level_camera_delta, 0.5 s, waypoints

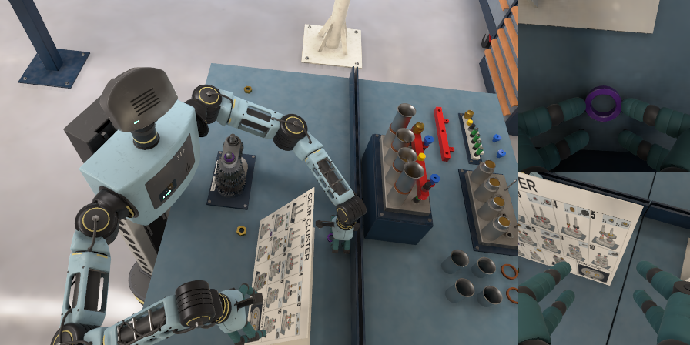R 13 948 227, 49 86 11, 20 1 -98, 70, tips 19 -43 130, 19 43 131, -19 43 131, -19 -42 131. L 312 1260 560, 0 100 0, 6 0 100, 30, tips 19 23 109, 19 -24 109, -19 -22 109, -19 22 109. Base. Camera 2113, 3 83 55, 100 -3 0

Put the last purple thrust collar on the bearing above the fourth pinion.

R501500500500500500501t500499500i500501500m500500500r500499500 L500503500500500500501t500500500i500500499m500509500r500491500 B500500500
